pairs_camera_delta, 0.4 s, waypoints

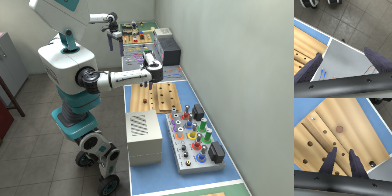R 9 -84 1349, 0 76 64, -73 -44 53, 37. L -240 -365 1425, 1 76 64, -69 -46 56, 128. Base. Camera 916, -1 -77 -64

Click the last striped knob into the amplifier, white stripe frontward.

R: position x=-53 y=-69 z=+132 rotation rx=+0.0 ry=-18.2 rz=-15.5 | L: position x=+0 y=+0 z=+0 rotation rx=-0.1 ry=+0.0 rz=+0.0 | base forward=+0 left=+0 turn_left=+0.0
